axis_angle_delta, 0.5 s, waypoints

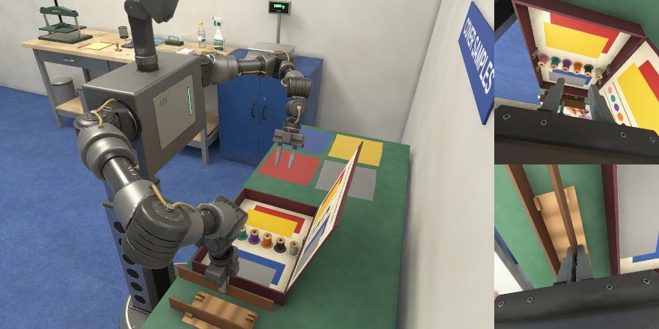R 404 -273 901, 1 0 -100, 3 100 0, 4. L 431 213 1034, -2 -53 -85, 100 -3 0, 40. Base. Camera 699 -841 1752, -30 77 -56, 93 37 0

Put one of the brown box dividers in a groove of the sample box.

right position: 0.3 19.3 2.0; rotation: -0.29 0.66 0.69 0.7; gripper: 0.0
left position: 0.0 0.0 0.0
base: 0.0 0.0 0.0
